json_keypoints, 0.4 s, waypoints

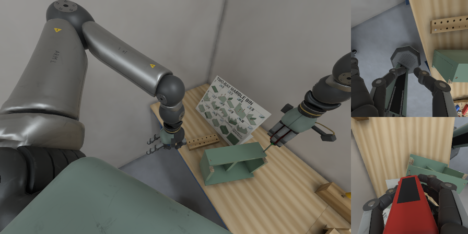R 543 -226 329, -2 -1 -100, -81 59 1, 36, tips 0 -25 143, 23 26 146, 0 29 145, -23 11 143. L 350 156 259, 0 0 -100, 50 -86 0, 16, tips 0 18 145, 23 -103 129, 0 -16 147, -23 -102 129. Base. Camera 122 34 776, 58 27 -77, 43 -90 0
{"right": {"points": [545.1, -225.0, 449.1, 565.7, -242.5, 328.9, 520.8, -209.7, 329.3], "thumb": [0.0, -24.7, 143.5], "index": [23.0, 26.0, 145.9], "middle": [0.0, 28.6, 145.2], "ring": [-23.0, 10.7, 142.7]}, "left": {"points": [350.6, 155.7, 379.0, 359.3, 140.4, 258.9, 341.1, 171.7, 259.1], "thumb": [0.0, 18.1, 145.3], "index": [23.0, -102.6, 128.8], "middle": [0.0, -15.7, 146.6], "ring": [-23.0, -102.4, 129.4]}, "base": [0.0, 0.0, 0.000]}

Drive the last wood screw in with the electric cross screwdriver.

{"right": {"points": [544.0, -197.2, 488.8, 556.6, -210.0, 368.5, 524.5, -185.5, 369.3], "thumb": [0.0, 11.4, 124.2], "index": [23.0, 1.9, 138.3], "middle": [0.0, 12.8, 141.4], "ring": [-23.0, 0.9, 138.1]}, "left": {"points": [351.9, 153.7, 378.7, 360.5, 138.7, 258.6, 342.4, 169.8, 258.8], "thumb": [0.0, 18.3, 145.5], "index": [23.0, -102.3, 129.6], "middle": [0.0, -15.3, 146.6], "ring": [-23.0, -101.9, 129.5]}, "base": [0.0, 0.1, 0.000]}
